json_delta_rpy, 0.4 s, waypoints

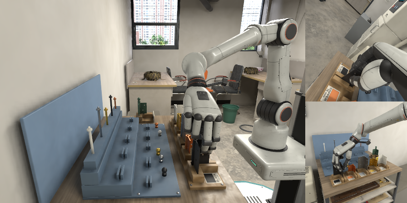R 490 290 51, 5 8 -100, 0 100 8, 1, tips 21 55 176, 34 77 178, 8 78 178, -14 60 80, -31 59 73. Base. Camera 675 801 359, -3 -96 -29, -100 4 0

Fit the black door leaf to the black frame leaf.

{"arm": {"position": {"x": -0.1, "y": 0.1, "z": -0.1}, "rotation": {"roll": 0.0, "pitch": -0.1, "yaw": 0.0}, "grip": 0.13, "thumb": {"thumb_x": 0.0, "thumb_y": -8.2, "thumb_z": 0.0}, "index": {"index_x": 0.0, "index_y": 8.9, "index_z": 0.0}, "middle": {"middle_x": 0.0, "middle_y": 8.8, "middle_z": 0.0}, "ring": {"ring_x": 0.0, "ring_y": -2.0, "ring_z": 5.0}, "little": {"little_x": 1.0, "little_y": -3.0, "little_z": 5.0}}}
